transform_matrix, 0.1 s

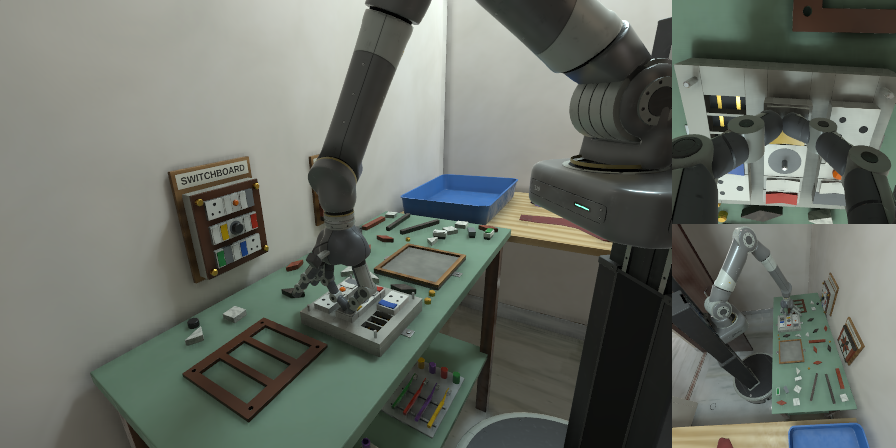R 537 -37 889, -1 1 -100, 79 -62 -2, 0, tips 0 -13 172, 30 118 162, 0 8 174, -30 119 162. Base. Camera 533 602 1291, 2 -94 -33, -100 0 -8
matrix: 0.618 0.786 -0.012 0.537 0.786 -0.618 0.012 -0.037 0.001 -0.017 -1.000 0.889; gripper: 0.000; thumb: 0.000 -0.013 0.172; index: 0.030 0.118 0.162; middle: 0.000 0.008 0.174; ring: -0.030 0.119 0.162
base: 0.000 0.000 0.000

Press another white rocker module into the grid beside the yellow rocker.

matrix: 0.617 0.787 0.001 0.541 0.787 -0.617 0.001 -0.039 0.001 0.000 -1.000 0.882; gripper: 0.047; thumb: 0.000 -0.044 0.177; index: 0.030 0.125 0.157; middle: 0.000 0.035 0.178; ring: -0.030 0.125 0.157
